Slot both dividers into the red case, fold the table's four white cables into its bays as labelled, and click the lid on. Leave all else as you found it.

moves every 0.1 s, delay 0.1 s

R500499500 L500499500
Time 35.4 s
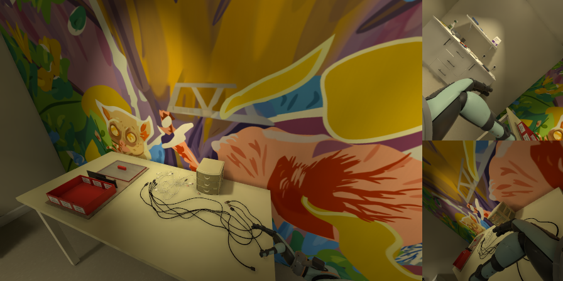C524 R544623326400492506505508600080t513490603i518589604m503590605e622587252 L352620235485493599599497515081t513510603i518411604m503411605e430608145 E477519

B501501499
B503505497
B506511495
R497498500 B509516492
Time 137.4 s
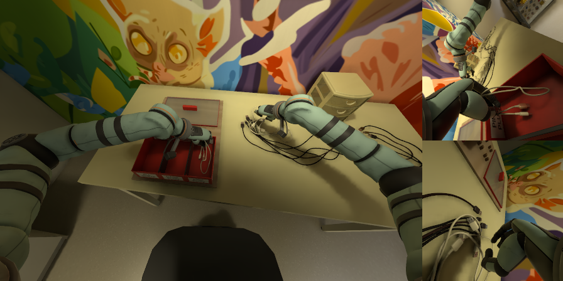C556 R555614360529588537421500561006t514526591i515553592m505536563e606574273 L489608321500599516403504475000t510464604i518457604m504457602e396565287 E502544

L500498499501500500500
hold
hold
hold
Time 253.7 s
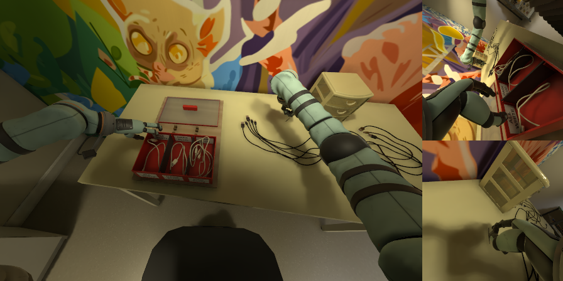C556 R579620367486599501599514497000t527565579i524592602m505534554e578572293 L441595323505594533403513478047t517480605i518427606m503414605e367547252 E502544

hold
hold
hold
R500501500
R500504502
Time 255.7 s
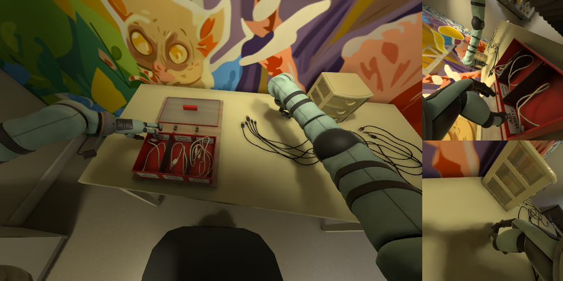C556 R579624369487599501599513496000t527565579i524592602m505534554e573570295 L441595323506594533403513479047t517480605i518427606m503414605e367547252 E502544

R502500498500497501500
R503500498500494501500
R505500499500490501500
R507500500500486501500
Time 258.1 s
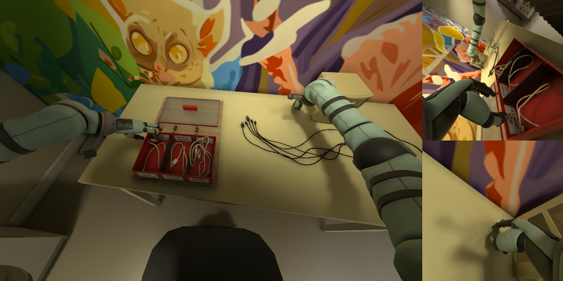C556 R599624377494599489545513589000t527565579i524593602m505534554e594568287 L441595323505594533403513478047t517480605i518427606m503414605e366548252 E502544

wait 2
R500499498
R500498498
R501496499i500500501
R500495499
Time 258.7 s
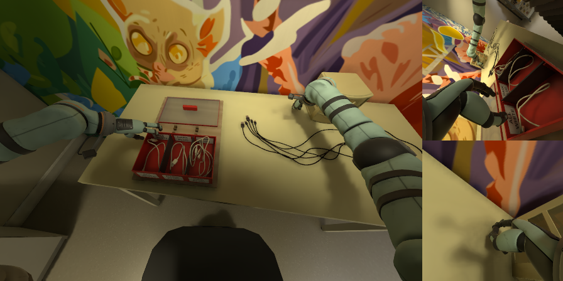C556 R599624377494599488544513589000t527565579i524593601m505534554e594568287 L441595323505594533403513478047t517480605i518427606m503414605e366547252 E502544

R500493498i500499501
R500490497i500499500
R499487496
R498485494
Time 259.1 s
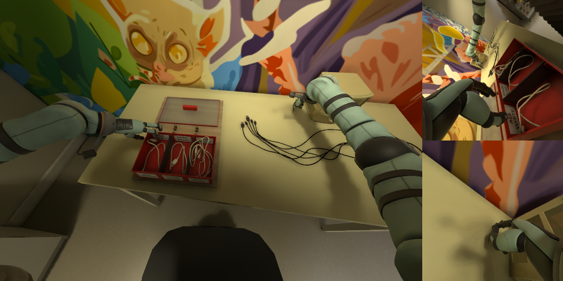C556 R599621377494599488544514589000t527565579i524593602m505534554e595567287 L441595323505594533403513478047t517480605i518427606m503414605e366547252 E502544

R497485492
R497488491i500499500
R498493494
hold
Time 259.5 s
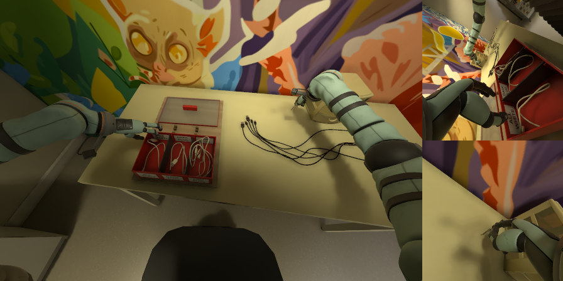C556 R598616374494599488544513589000t527565579i524592602m505534554e599567284 L441595323505594533403513479047t517480605i518427606m503414605e366547252 E502544

hold
hold
hold
hold
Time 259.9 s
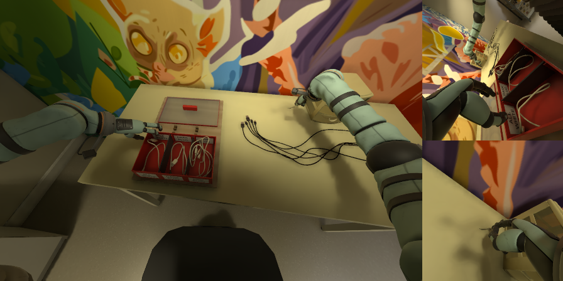C556 R597616374494599488544514589000t527565579i524592602m505534554e599567284 L441595323505594533403513478047t517480605i518427606m503414605e366547252 E502544

hold
hold
hold
hold
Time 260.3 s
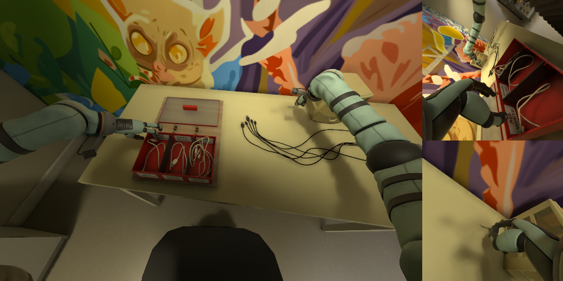C556 R597616374494599488544514589000t527565579i524592602m505534554e599567284 L441595323505594533403513478047t517480605i518427606m503414605e366547252 E502544

hold
hold
hold
hold
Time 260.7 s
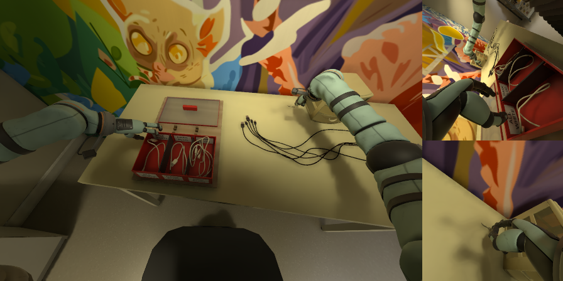C556 R597616374494599488544514589000t527565579i524592602m505534554e599567284 L441595323505594533403513478047t517480605i518427606m503414605e366547252 E502544

hold
R498504504504502495500
R496510509509504490500
R494514511511505488500
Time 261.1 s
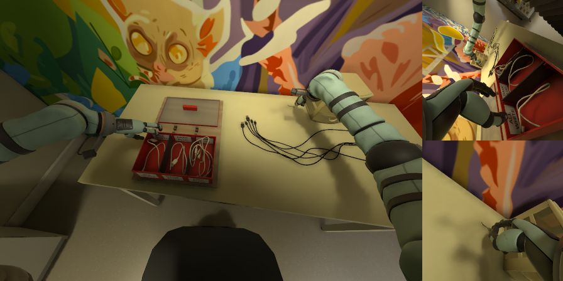C556 R597617375497599490546510588000t527565579i524592602m505534554e598567284 L441595323505594533403513479047t517480605i518427606m503414605e366547252 E502544

R494515511511505488500
R496514509508504490500
R497512505506502493500
R498510502
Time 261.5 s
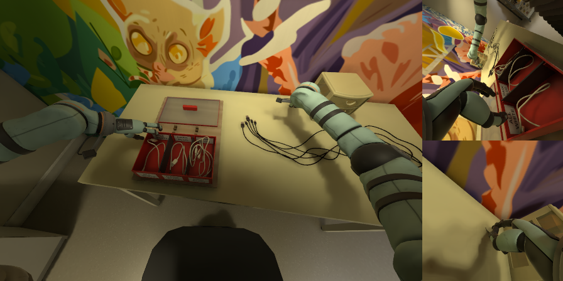C556 R596623381513599504552490585000t527565579i524592602m505534554e593572286 L441595323505594533403513478047t517480605i518427606m503414605e366547252 E502544

R500508499
R500504498
hold
R499499496e500498501
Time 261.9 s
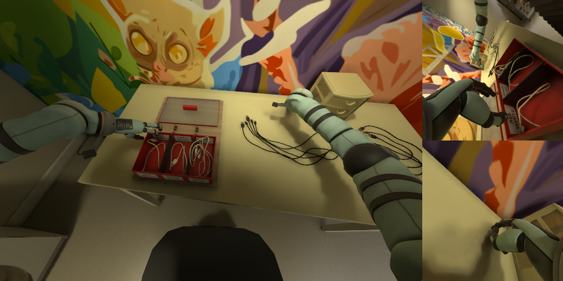C556 R595627382516598507552486584000t527565579i524592602m505534554e591573286 L441595323505594533403513478047t517480605i518427606m503414605e366547252 E502544

R498499495e502498500
R497499494
R498499492
R498498491
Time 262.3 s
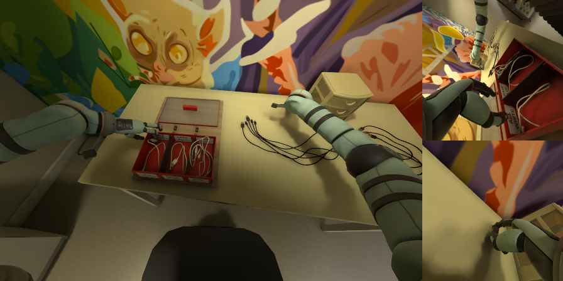C556 R594627380516598507552486584000t527565579i524594601m505534554e593573285 L441595323505594533403513478047t517480605i518427606m503414605e366547252 E502544

R499498491
R501499491i499498501
R502499491i499498501
R503499492
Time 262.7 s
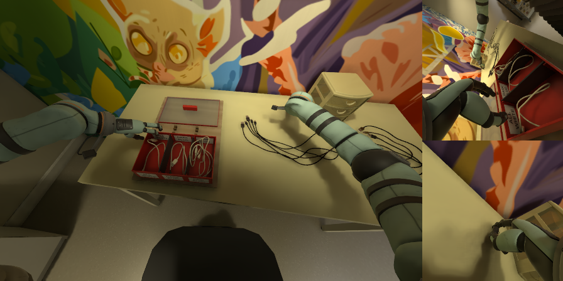C556 R594627377516598507552485584000t527565579i525593601m505534554e596574282 L441595323505594533403513479047t517480605i518427606m503414605e366547252 E502544

R504499492
R506499493i500498501
R507499494i500497501
R506499495
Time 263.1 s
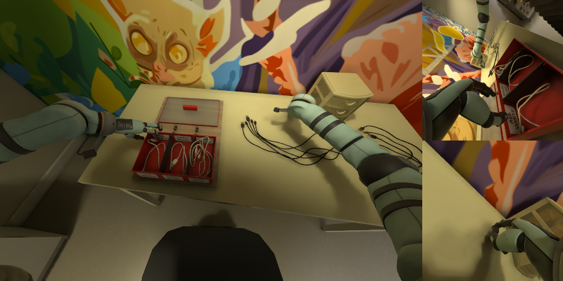C556 R596627374516598507552485584000t527565579i524593602m505534554e599575280 L441595323505594533403513479047t517480605i518427606m503414605e366547252 E502544

R507499496
R507499497i499498501
R506499498
R505499499
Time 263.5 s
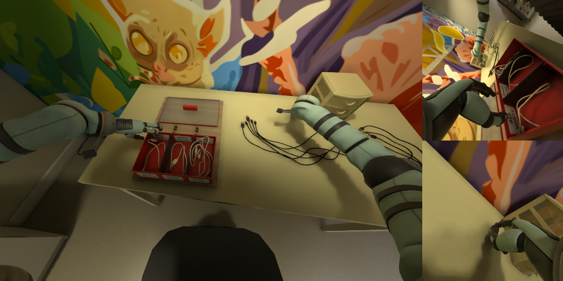C556 R599627373516598507552485584000t527565579i525592602m505534554e601575278 L441595323505594533403513478047t517480605i518427606m503414605e366548252 E502544

R504499499
R502498499i498499500
R501496499i498500500
R500492499
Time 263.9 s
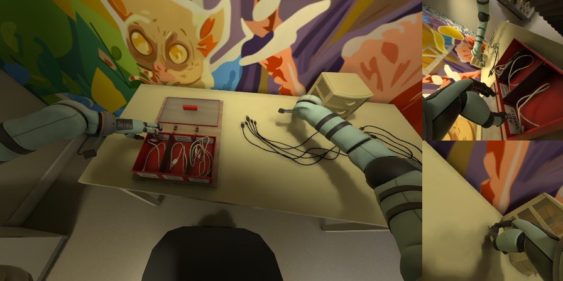C556 R600627373516598507552486584000t527565579i524591603m505534554e601574278 L441595323505594533403513478047t517480605i518427606m503414605e366548252 E502544

R499487499i500501500
R499482499
R500480499i501501499
R500486499
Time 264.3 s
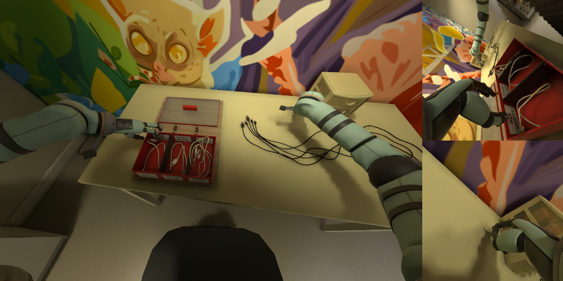C556 R599622372516598507552486584000t527565579i523592602m505534554e602573278 L441595323505594533403513478047t517480605i518427606m503414605e366547252 E502544

hold
hold
hold
hold
hold
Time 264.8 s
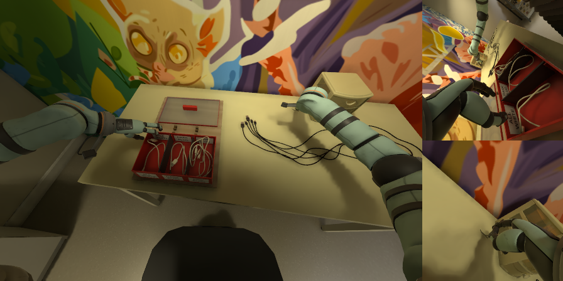C556 R599619372516598507552486584000t527565579i524592601m505534554e603572278 L441595323505594533403513478047t517480605i518427606m503414605e366547252 E502544

hold
R498500500501506502500
R497501502502512504500
R496501502502515505500
R496500503503516506500
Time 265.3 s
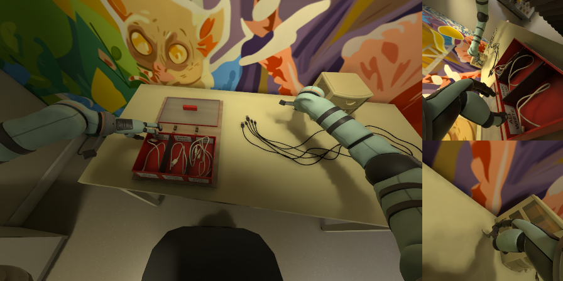C556 R598620373512599506564487575000t527565579i524592601m505534554e599573280 L441595323505594533403513478047t517480605i518427606m503414605e366547252 E502544

R496500503503516506500
R496501502503515506500e485499511
R496502502503515505500e484498511
R497501502503516505500e482499512
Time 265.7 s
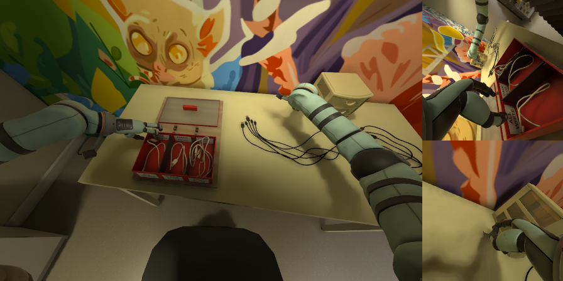C556 R596622375505599509582491557000t527565579i524592601m505534554e593574285 L441596323505594533403513478047t517480605i518427606m503414605e366548252 E502544

R496501502502516506500
R496501503502516506500
R497502502503515505500
R497501501503513504500
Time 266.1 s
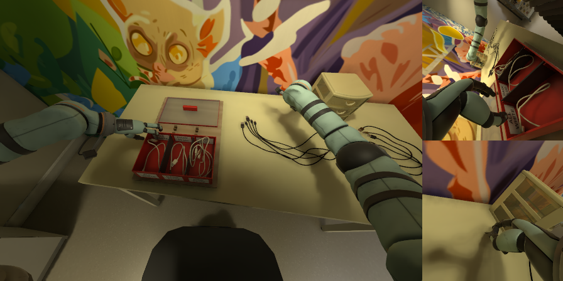C556 R595623377499599511592497538000t527565579i524592601m505534554e588573288 L441596323505594533403513478047t517480605i518427606m503414605e366548252 E502544

R498503500501508503500
R499504500500503501500
R500504499
R500504498
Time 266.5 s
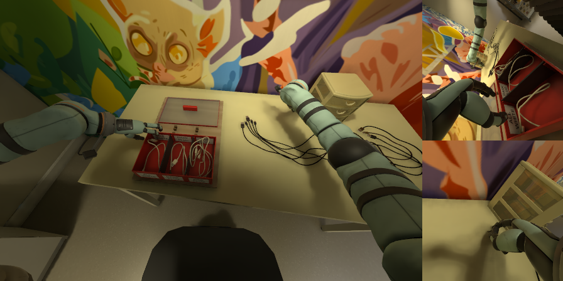C556 R594625378497599513596500528000t527565579i524592601m505534554e583573290 L441596323505594533403513478047t517480605i518427606m503414605e366548252 E502544

hold
R501500498
R501499497500497500500
R501499496499493500500i500499501
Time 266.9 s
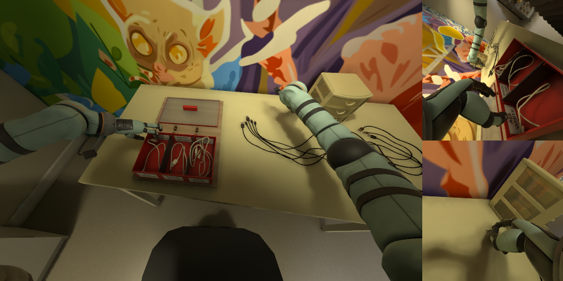C556 R594626378497599513596499529000t527565579i524593601m505534554e582573290 L441596323505594533403513478047t517480605i518427606m503414605e366548252 E502544

R502498495498488500500
R503498494498484500500
R503499494498482499500
R504499495498481499500
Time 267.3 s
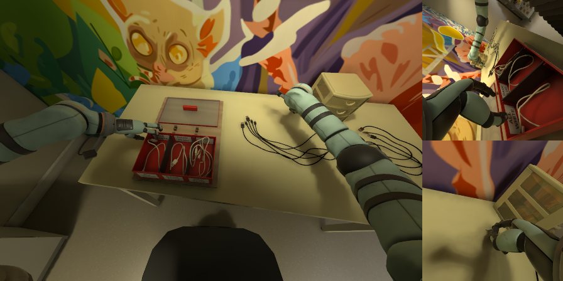C556 R595626376495599510588499547000t527565579i524593602m505534554e588575287 L441596323505594533403513479047t517480605i518427606m503414605e366548252 E502544

R504498495497481499500
R504498495497482499500
R505499496498482499500i501499500
R505499497498482498500
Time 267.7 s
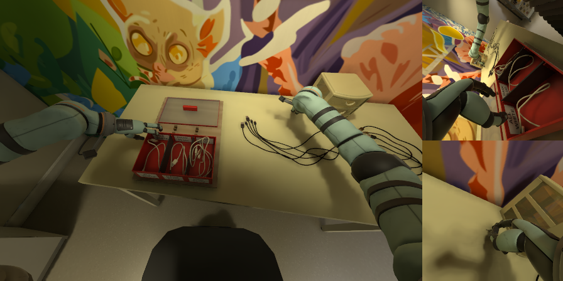C556 R597626374496600504569499573000t527565579i524592602m505534554e597575281 L441596323505594533403513479047t517480605i518427606m503414605e366548252 E502544

R506498497498482498500e512494496
R506498497498482499500e511493496
R505498498499482498500
R506498499499482498500
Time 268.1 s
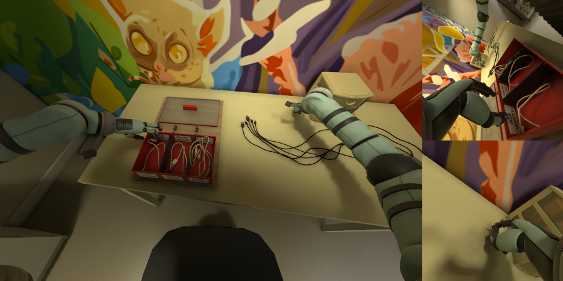C556 R599626373499600501549499587000t527565579i524592602m505534554e601573279 L441595323505594533403513479047t517480605i518427606m503414605e366548252 E502544

R506498499499482498500
R506498500499482498500
R506498500499482497500
R505498500499482497500
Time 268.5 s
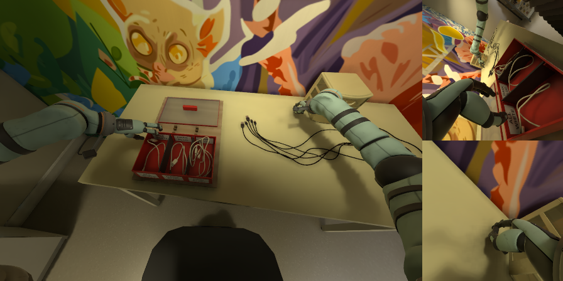C556 R602626373502600500523500597000t527565579i524592602m505534554e604571278 L441595323505594533403513478047t517480605i518427606m503414605e366548252 E502544

R504499500500486498500
R503498500500491499500
R502498500
R500499499500499500500i500501500
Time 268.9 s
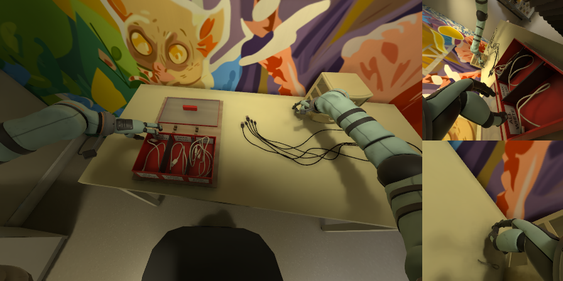C556 R604625374505600500505499600000t527565579i525592602m505534554e605570278 L441595323505594533403513479047t517480605i518427606m503414605e366548252 E502544

hold
hold
R500498499
Ri499500500
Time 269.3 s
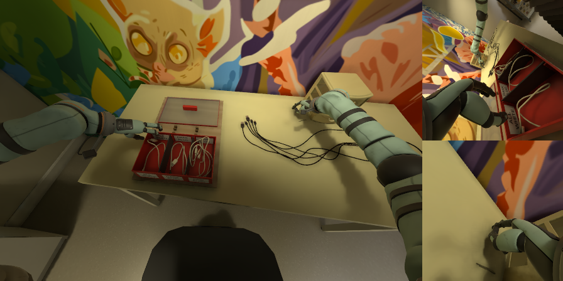C556 R604626374505600500505499600000t527565579i524592602m505534554e605570278 L441595323505594533403513478047t517480605i518427606m503414605e366548252 E502544

hold
R500497499
R500496499
R500493498
R499491498i501500500
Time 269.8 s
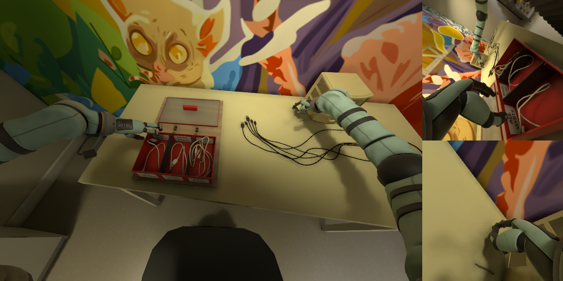C556 R604625374505600500505500600000t527565579i524592602m505534554e605570278 L441595323505594533403513478047t517480605i518427606m503414605e366548252 E502544

R497491498500505501500
R495492498500512502500
R491494499501521503500
R487497500501528504500
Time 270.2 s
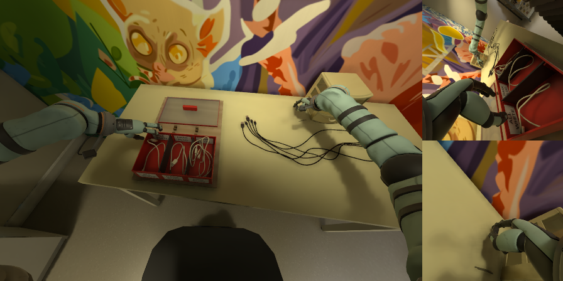C556 R601622374502600500523500597000t527565579i524592602m505534554e605569278 L441595323505594533403513478047t517480605i518427606m503414605e366548252 E502544

R486498501502531504500
R486498502502531504500
R486497504503531504500
R487498506503532503500
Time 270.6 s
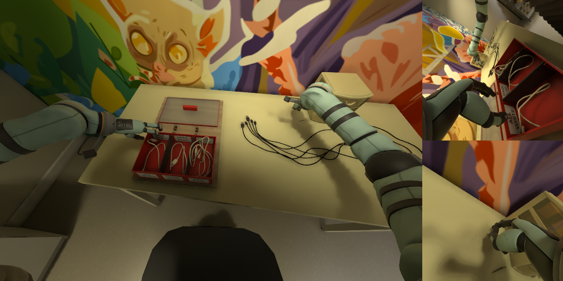C556 R596622375497600503560500580000t527565579i525592602m505534554e600572281 L441595323505594533403513478047t517480605i518427606m503414605e366548252 E502544

R488498507504532503500
R489498507504530502500
R492498506503524501500
R494498504502516501500
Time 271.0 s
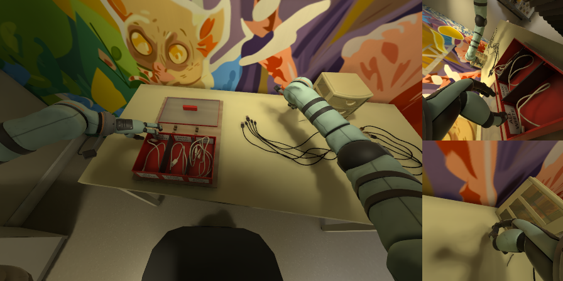C556 R591621379495599511591500542000t527565579i525592602m505534554e585572290 L441595323505594533403513478047t517480605i518427606m503414605e366547252 E502544

R497498501501508500500
hold
hold
hold
hold
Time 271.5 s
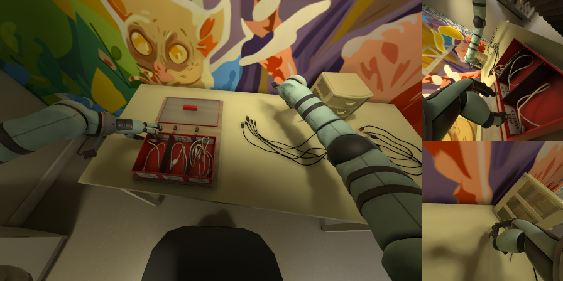C556 R590621380496599512594500535000t527565579i525592602m505534554e582571292 L441595323505594533403513478047t517480605i518427606m503414605e366547252 E502544

R502498494500503500500e501498501
R504498490499507500500e502499500
R505498486499511500500e501502499
R506498483499513500500e500504498
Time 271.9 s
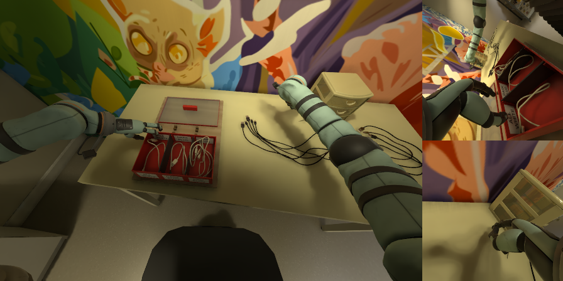C556 R591621376497599511597500525000t527565579i525592602m505534554e583572291 L441595323505594533403513478047t517480605i518427606m503414605e366547252 E502544

R506497482499514500500
R506498481499515500500
R506498481499515500500
R506498482498514500500
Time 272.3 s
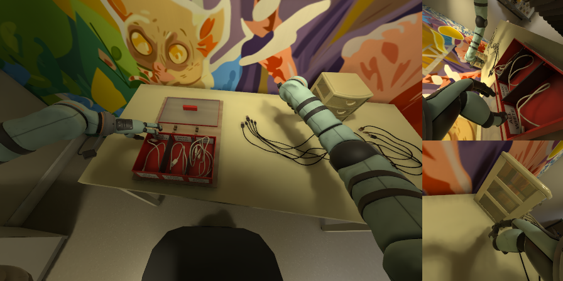C556 R594621370500599511600500506000t527565579i525592602m505534554e584574289 L441595323505594533403513479047t517480605i518427606m503414605e366547252 E502544

R505499485498511500500
R504498489499508500500
R502498493500505500500
hold
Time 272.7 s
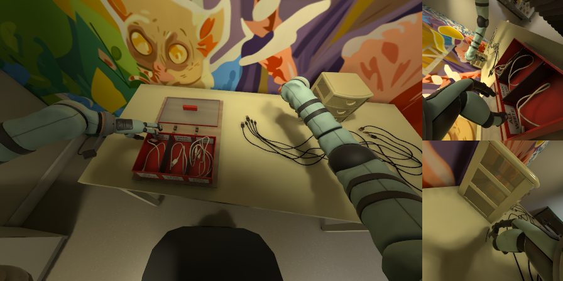C556 R596621365501600509600500491000t527565579i525592602m505534554e584576288 L441595323505594533403513478047t517480605i518427606m503414605e366547252 E502544

hold
hold
R499504496
R499509493
R499509494
